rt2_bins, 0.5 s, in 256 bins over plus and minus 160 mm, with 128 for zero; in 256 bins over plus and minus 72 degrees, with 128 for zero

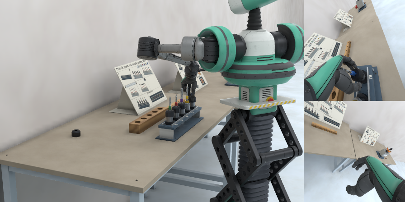R 356 -420 1061, 0 1 -100, 100 9 0, 58, tips 15 10 124, 24 83 125, 6 83 125, -10 40 66, -22 40 59. L 437 48 928, -2 0 -100, -91 41 2, 48, tips 15 -15 125, 24 -78 125, 7 -78 126, -10 -40 66, -21 -39 60. Base. Camera -1479 1286 1473, 86 -45 -24, -46 -89 0

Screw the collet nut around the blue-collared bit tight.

0 128 128 128 128 128 128 100 128 128 128 128 128 128 128 128 128 128 128 128 128 128 128 129 128 128 128 128 233 128 128 128 128 128 128 128 128 128 128 128 128 128 128 128 128 128 128 128
